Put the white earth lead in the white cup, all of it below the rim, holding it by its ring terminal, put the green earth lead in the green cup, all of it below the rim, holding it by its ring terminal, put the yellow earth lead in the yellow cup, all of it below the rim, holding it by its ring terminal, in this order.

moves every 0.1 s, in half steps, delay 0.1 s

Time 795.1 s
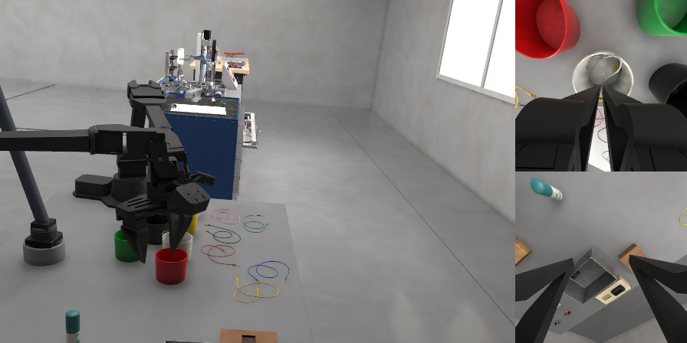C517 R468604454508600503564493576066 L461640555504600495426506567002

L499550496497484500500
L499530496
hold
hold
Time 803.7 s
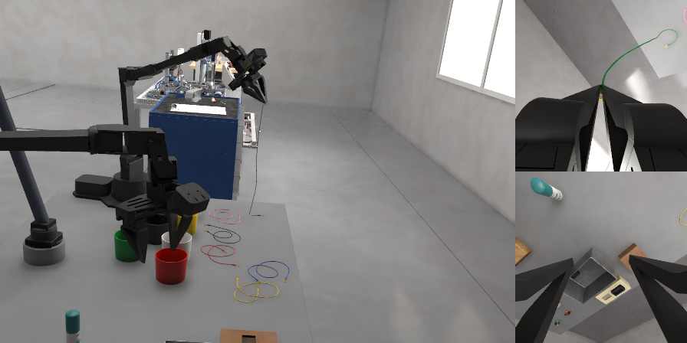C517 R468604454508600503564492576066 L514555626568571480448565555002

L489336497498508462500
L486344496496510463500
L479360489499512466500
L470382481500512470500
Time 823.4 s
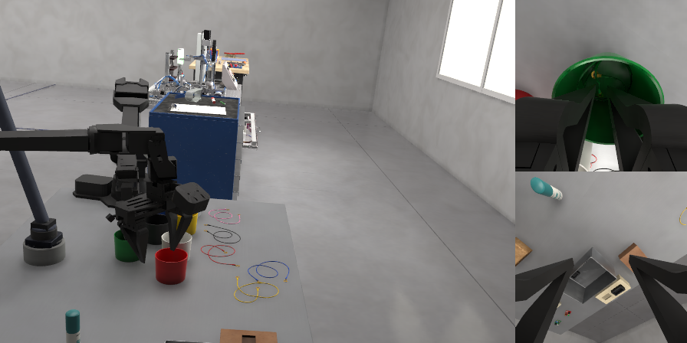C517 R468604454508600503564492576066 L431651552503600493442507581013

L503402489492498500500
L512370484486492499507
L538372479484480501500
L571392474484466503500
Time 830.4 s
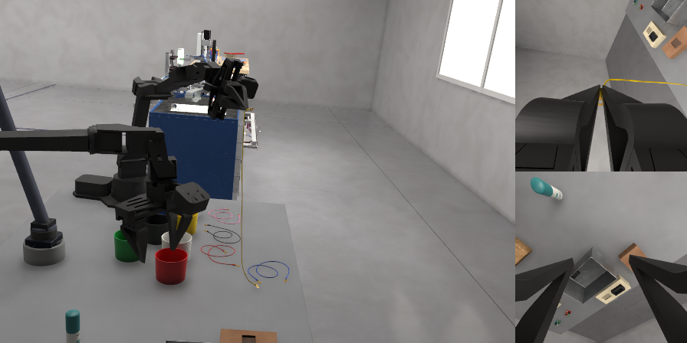C517 R468604454508600503564492576066 L502542531557522421471595505002

L475352526490500453500
L470368538497498457500
L466396549505498463500
L463424560513498470500
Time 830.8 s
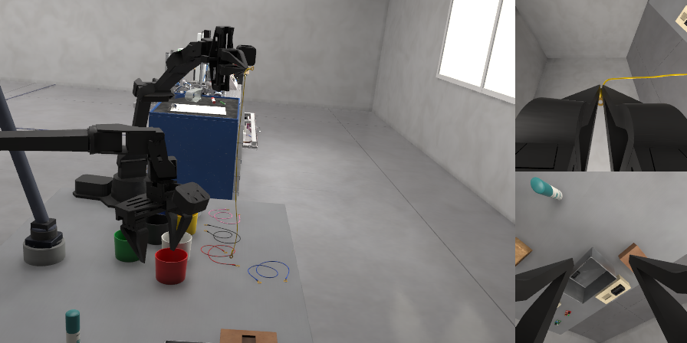C517 R468604454508600503564492576066 L500522534560505420495600502002

L456440574518500475500
L450444591522500480500
L448456598528500483500
L446466605530498486500
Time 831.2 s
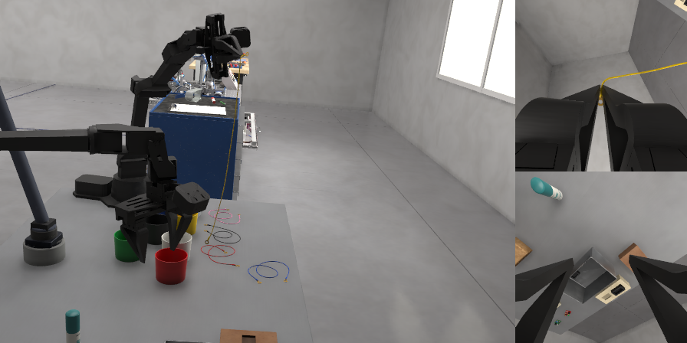C517 R468604454508600503564492576066 L496517541561507421507599514002

L439472611532500488500
L433474617533500489500
L430476622536502489500
L430478625537502491500
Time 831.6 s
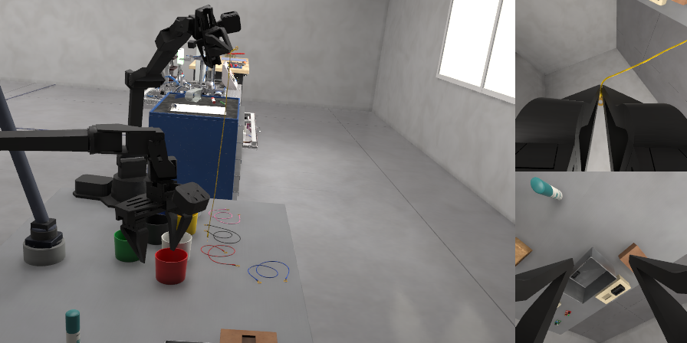C517 R468604454508600503564492576066 L488516554561519423512593533002

L428478626537502491500
L428476629536504492500
L430478625536504492500
L433482620534506493500
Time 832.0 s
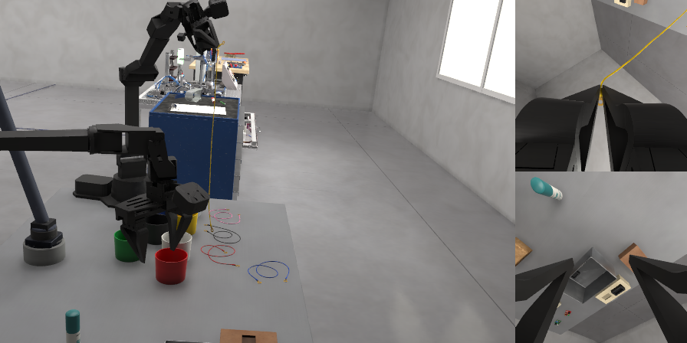C517 R468604454508600503564492576066 L478515571560534428516583553002

L435480610533506492500
L438476601530508492500
L441478590528508489500
L447480582525508489500
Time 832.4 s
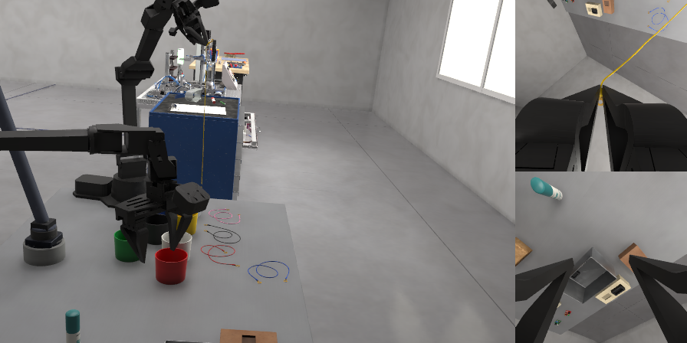C517 R468604454508600503564492576066 L469516587558548434520570569002

L454482574519506491500
L461482564513502496500
L469482555506498500500
L475482544503496500500
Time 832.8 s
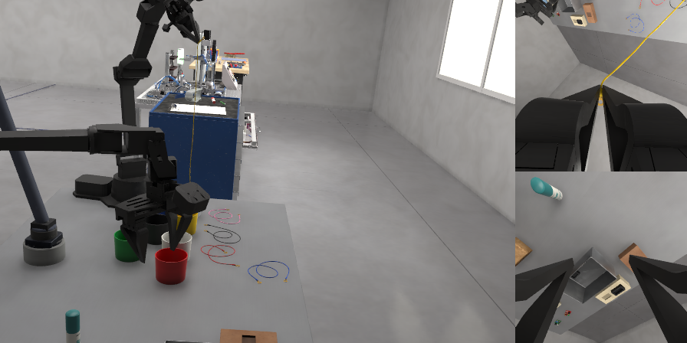C517 R468604454508600503564492576066 L463516596556556439525559577002

L480482534
L485482525499498499500
L488484519
hold
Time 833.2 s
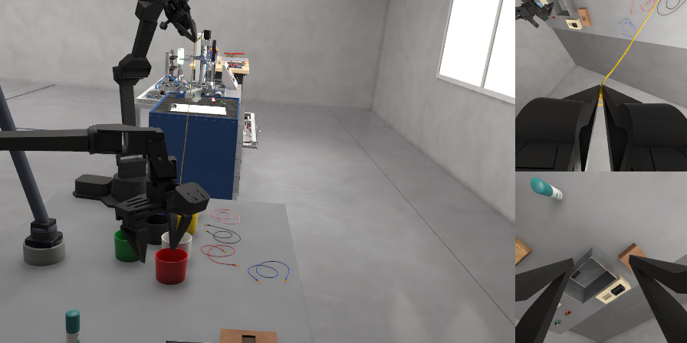C517 R468604454508600503564492576066 L460516601556559442522557579002

hold
hold
hold
hold
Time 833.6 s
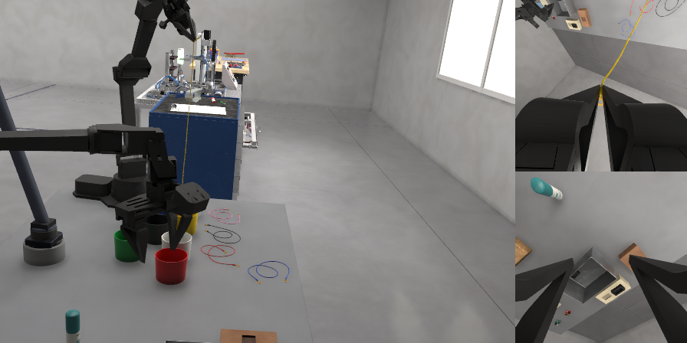C517 R468604454508600503564492576066 L460516601556559442522557579002

hold
hold
hold
hold
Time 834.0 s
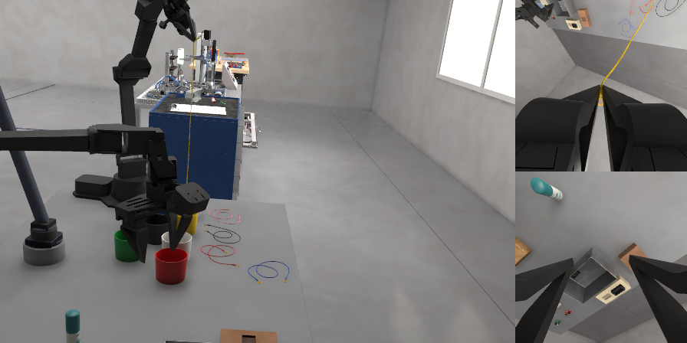C517 R468604454508600503564492576066 L460516601556559442522557579002

hold
hold
hold
hold
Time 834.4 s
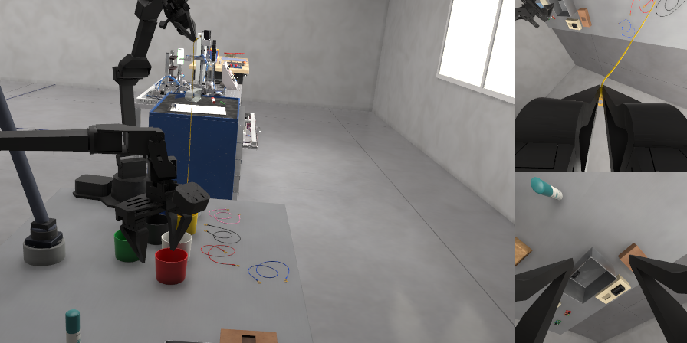C517 R468604454508600503564492576066 L460516601556559442522557579002

hold
hold
hold
hold
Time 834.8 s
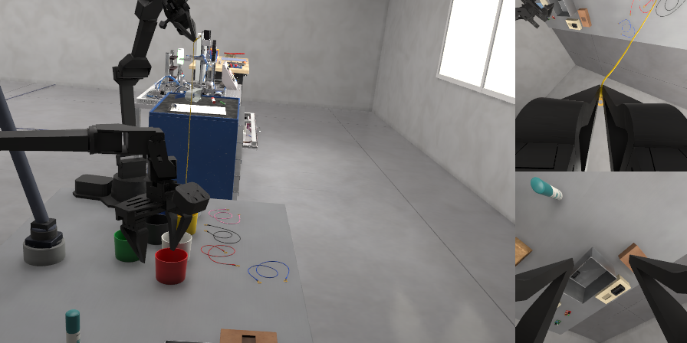C517 R468604454508600503564492576066 L460516601556559442522557579002

hold
hold
hold
hold
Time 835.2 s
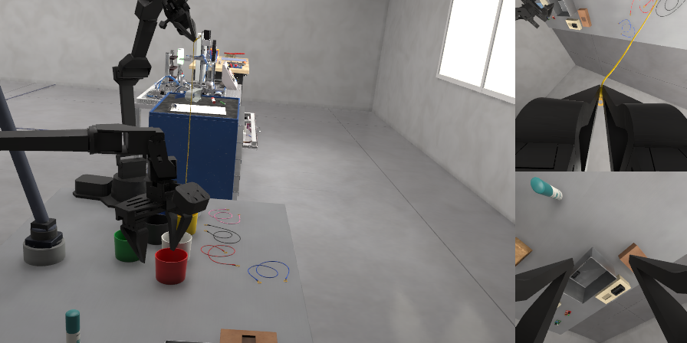C517 R468604454508600503564492576066 L460516601556559442522557579002

hold
hold
hold
hold
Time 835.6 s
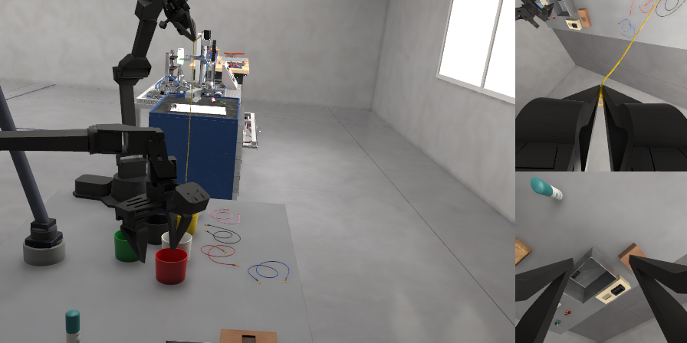C517 R468604454508600503564492576066 L460516601556559442522557579002

hold
hold
hold
hold
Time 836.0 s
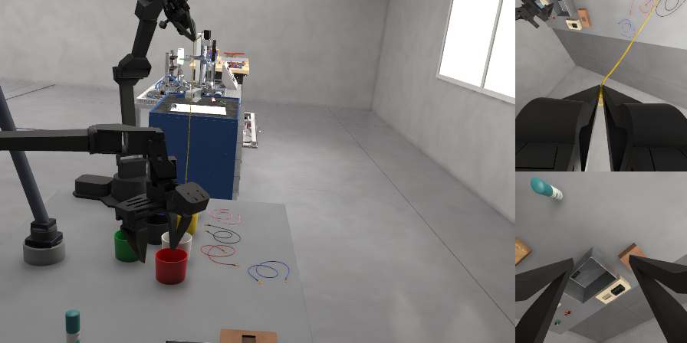C517 R468604454508600503564492576066 L460516601556559442522557579002

hold
hold
hold
hold
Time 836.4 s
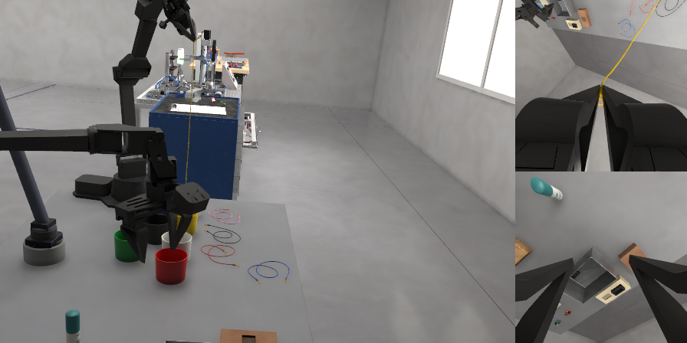C517 R468604454508600503564492576066 L460516601556559442522557579002

hold
hold
hold
hold
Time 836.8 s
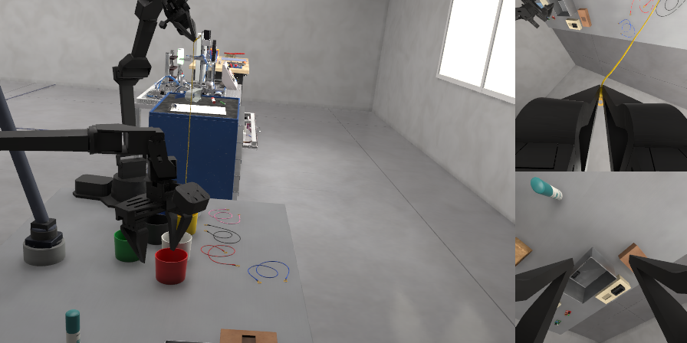C517 R468604454508600503564492576066 L460516601556559442522557579002

hold
hold
hold
hold
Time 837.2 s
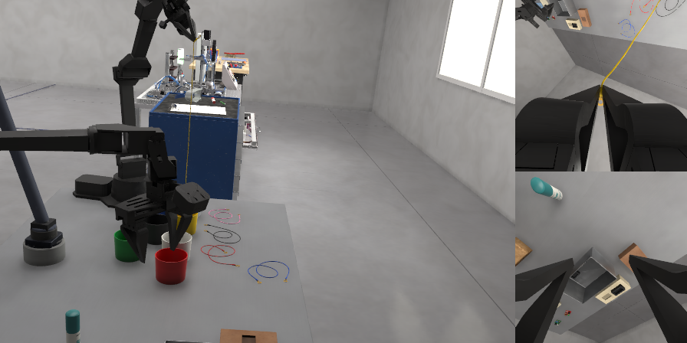C517 R468604454508600503564492576066 L460516601556559442522557579002

hold
hold
hold
hold
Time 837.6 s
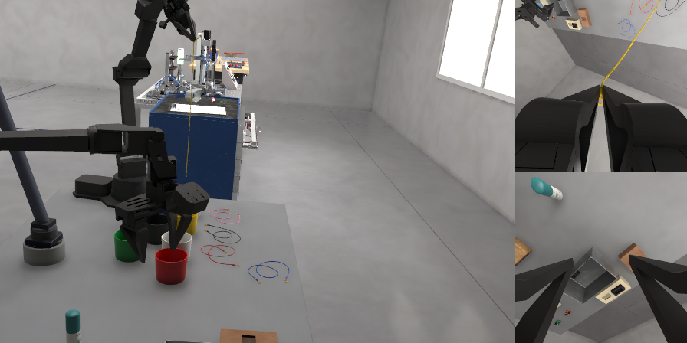C517 R468604454508600503564492576066 L460516601556559442522557579002

hold
hold
hold
hold
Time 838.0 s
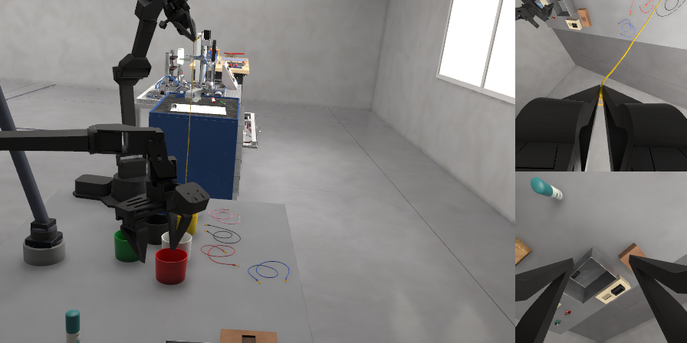C517 R468604454508600503564492576066 L460516601556559442522557579002

hold
hold
L498512507500500500500
L500540503505500503500
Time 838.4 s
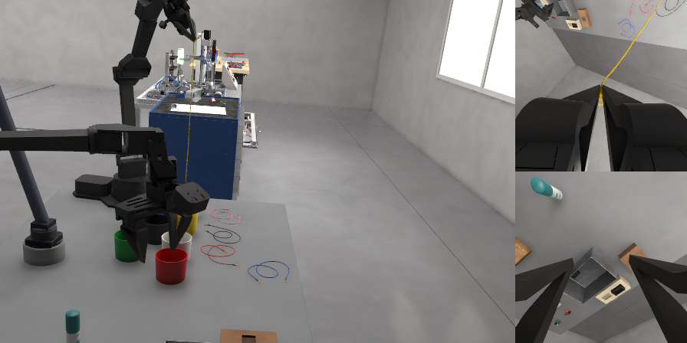C517 R468604454508600503564492576066 L460516601556559442522557579002

L505572490511502509500
L505594482515504514500
L508606500516498515500
L511610528518492517500
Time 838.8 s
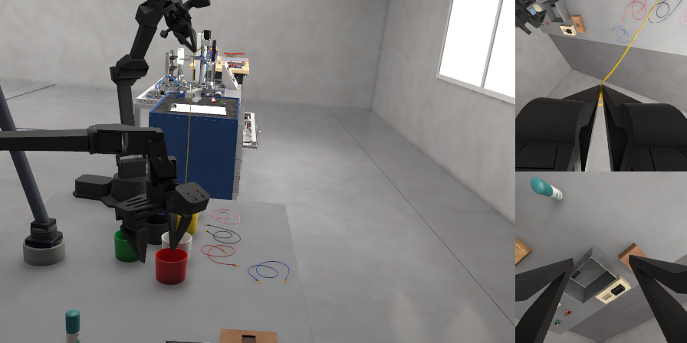C517 R468604454508600503564492576066 L461525600552565445520554582002

L524606551516482515500
L538604554516478515500
L543600518515484514500
L537598475513498515500
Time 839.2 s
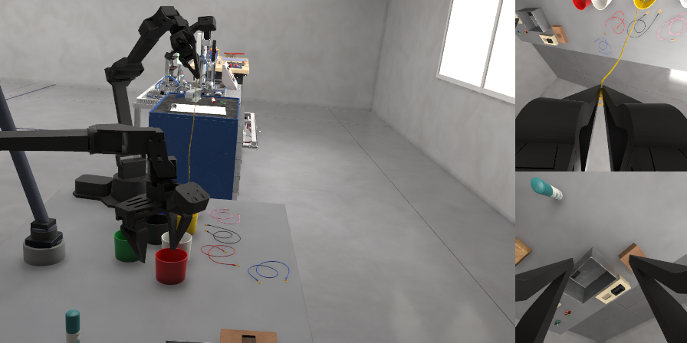C517 R468604454508600503564492576066 L465543604548575455509546588002

L518586446512510513500
L499578433512516513500
L473564441511520509500
L454558455510522508500
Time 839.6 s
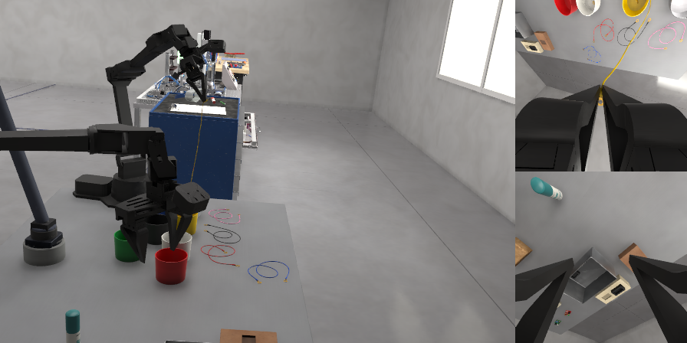C517 R468604454508600503564492576066 L469558600541583462505540592002

L445556477508520506500
L441558497508516509500
L445556520508508509500
L454558536507498510500
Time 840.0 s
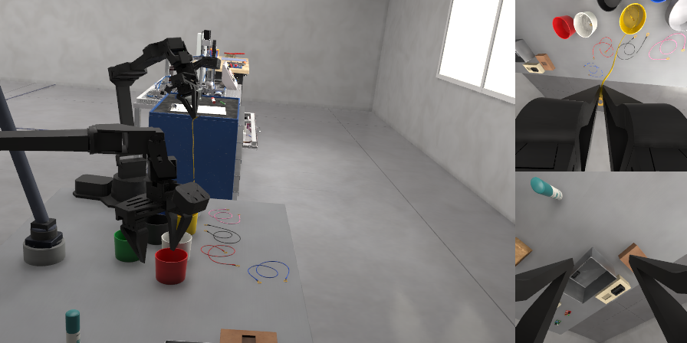C517 R468604454508600503564492576066 L462569594532587463513534593002

L475562550505484512500
L496566555505470514500
L521574554505456517500
L540580547505446520500
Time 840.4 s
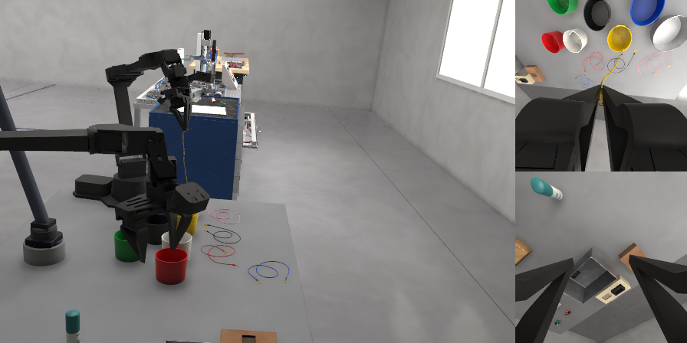C517 R468604454508600503564492576066 L457580600527591469506530595002

L554584530503440521500
L558586507503440524500
L548588481503442524500
L530588462503446524500
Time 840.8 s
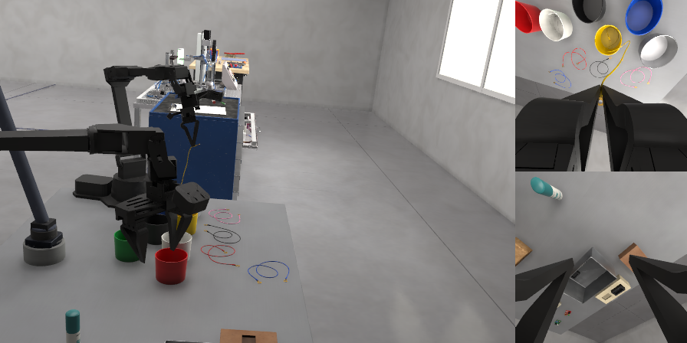C517 R468604454508600503564492576066 L464594605523595479473527592002

L503588452503450524500
L479590449504454523500
L457590461506456522500
L447590477507454520500
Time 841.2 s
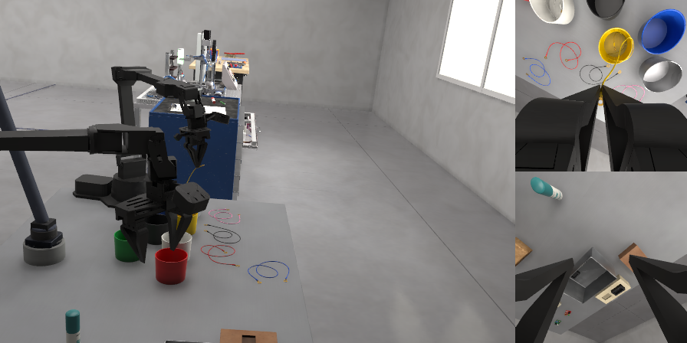C517 R468604454508600503564492576066 L466608599514598487443519580002

L452590497508450517500
L464588514506446513500
L483588520504444510500
L500588521500444506500
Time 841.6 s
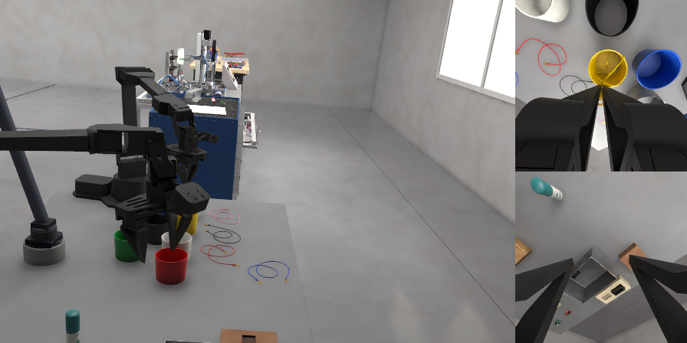C517 R468604454508600503564492576066 L459623597506600494421508561002

L515590514498450504500
L521592505499456501500
L516590497497468500500
L508586490
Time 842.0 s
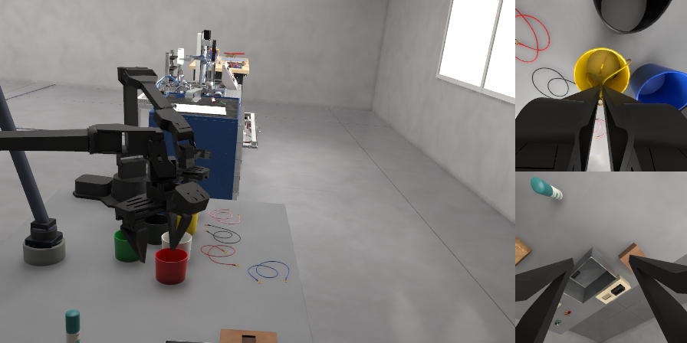C517 R468604454508600503564492576066 L459637600504600496407505536002

L503572492
L502556493499496499500
L502534496
L500516497
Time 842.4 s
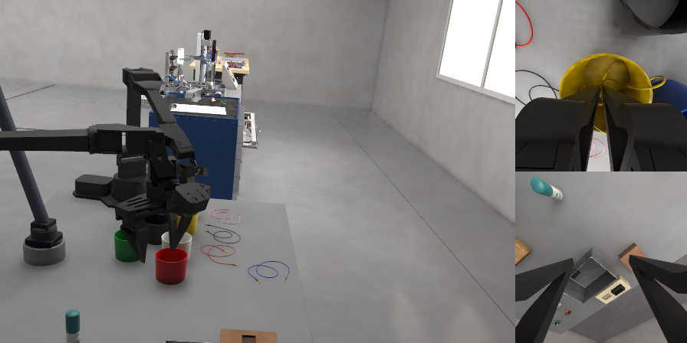C517 R468604454508600503564492576066 L461650599504600496404505528002

hold
hold
hold
hold
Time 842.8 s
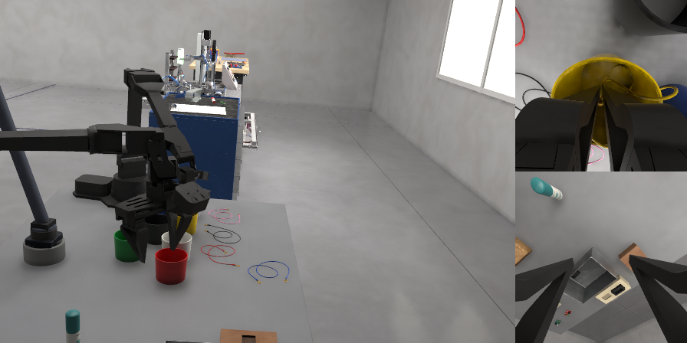C517 R468604454508600503564492576066 L461652599504600496404505528002

L502474493497500497500
L503448492495502497500
L505410490
L506378486492502494500
L506358492
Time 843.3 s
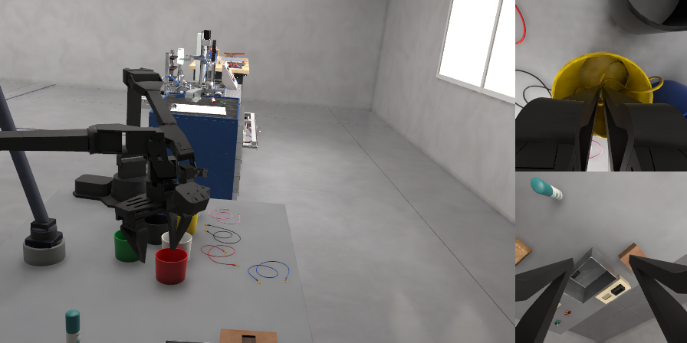C517 R468604454508600503564492576066 L460648599504600497404504528002

L504350496492500494500
L504346496488498489500
L504346496484496485500
L505346493480494481500
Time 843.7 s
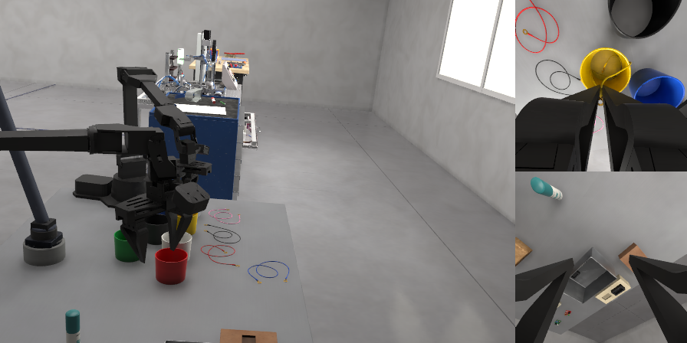C517 R468604454508600503564492576066 L460629599505600495404506528002

L505346490477496478500
L503348489474496475500
L501352489474498475500
L499364490476498476500
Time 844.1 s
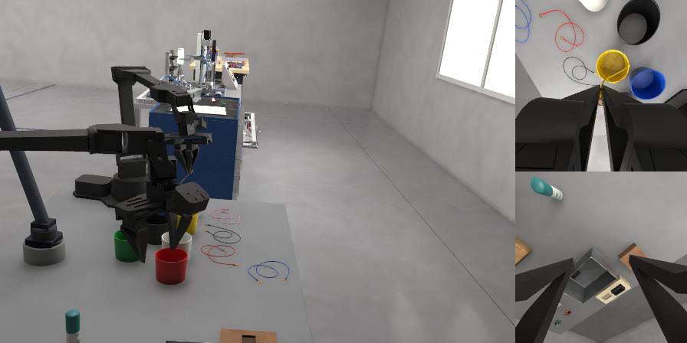C517 R468604454508600503564492576066 L460609599514598487404517524002

L500380492478500479500
L502404493482500483500
L500426494485500486500
L499448496
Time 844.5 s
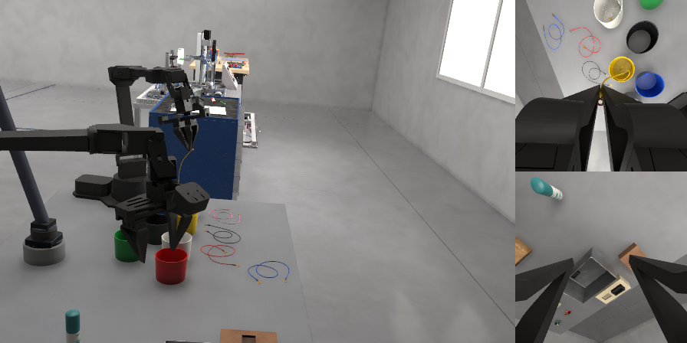C517 R468604454508600503564492576066 L461592598523595478406528521002

hold
hold
hold
hold
